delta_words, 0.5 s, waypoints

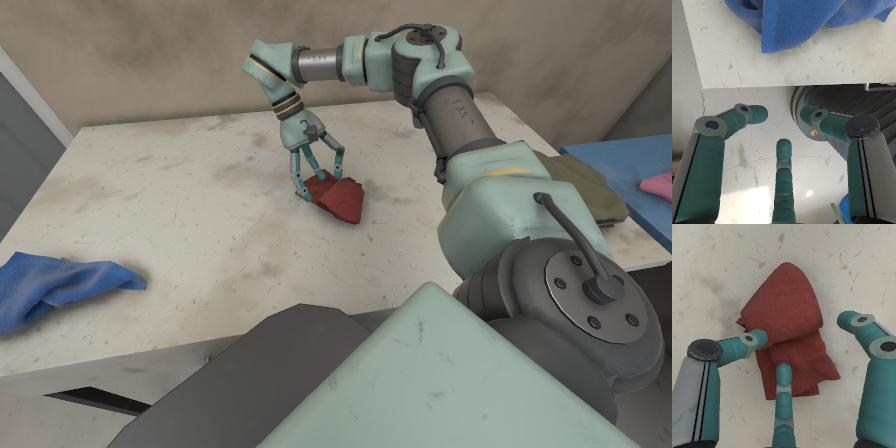R -22 423 487, 43 86 -28, -90 44 -1, 67, tips 0 -28 146, 58 34 147, -25 14 147. L -531 363 71, 19 97 17, 73 -25 64, 39, tips 0 28 146, 24 -14 147, -24 -14 146. Base. Head -42 50. Camera 1261, 0 77 64, 100 0 0

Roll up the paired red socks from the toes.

R right 13 up 22 near 9 tipaway 8 ccw 3 tipleft 13t500500500i500500500m500500500 L right 0 open 1t500500500i500499500m500500500 B500500500
